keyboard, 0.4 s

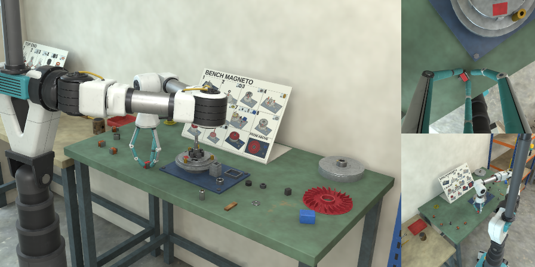R -178 767 1584, 0 100 0, -29 0 -96, 25, tips 0 -22 200, 12 7 199, -17 11 199. Base. Camera 791, 0 38 92, 100 -1 0

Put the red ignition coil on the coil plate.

> x5 index -5 -3 0
